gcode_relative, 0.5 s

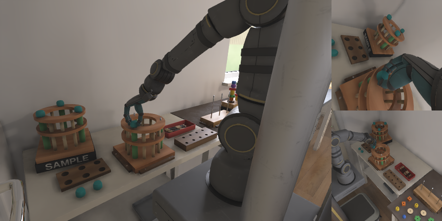R 416 96 171, -1 -1 -100, 91 42 -1, 19, tips 12 23 104, 20 55 106, 6 54 106. Base. Camera -122 392 442, 73 -60 -34, -62 -78 3

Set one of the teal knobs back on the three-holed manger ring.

G91 G1 X-0.4 Y0.1 Z0.0 A0.0 B0.2 C-31.6 S4.6
M100 (thumb) 1.1 -0.1 -0.2
